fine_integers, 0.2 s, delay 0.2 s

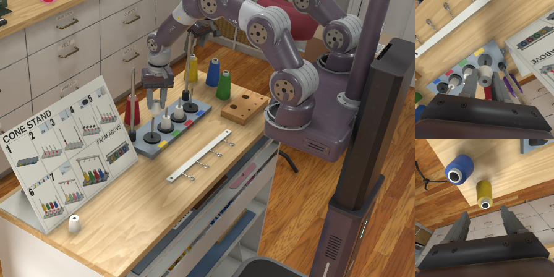R 649 -296 133, 26 -5 -96, 18 98 0, 70. L 517 154 148, 0 1 -100, 70 71 1, 31. Base. Camera -370 1495 1188, 37 -72 -59, -85 -51 9
64949,-29608,13287,2619,28654,-394,7033,51665,15428,14780,11933,29058,189,3146,0,0,0

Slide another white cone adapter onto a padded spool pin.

64924,-29585,13311,2618,28656,-393,7033,53367,14235,15224,12024,28964,179,2740,-10,16,-1
